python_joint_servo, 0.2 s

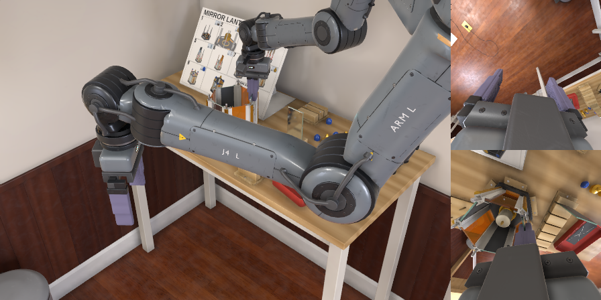R joints 7 11 56 62 -3 -75 48, 283 -624 162, 0 0 -100, -98 20 0, 2. L joints 16 -6 -21 85 1 -103 21, 496 63 344, 0 0 -100, 0 -100 0, 94. Torso joints 754. Base. Camera 282 712 917, 6 -81 -58, -100 -5 -3
right.servo_j([0.114, 0.199, 0.982, 1.085, -0.055, -1.311, 0.830])
right.gripper.move(0.002)
left.servo_j([0.287, -0.111, -0.372, 1.489, 0.020, -1.797, 0.368])
left.gripper.move(0.094)
torso.move(0.754)
base.move(0.000, 0.000, 0.000)

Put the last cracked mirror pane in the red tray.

right.servo_j([0.096, 0.162, 0.995, 1.263, -0.057, -1.452, 0.825])
right.gripper.move(0.000)
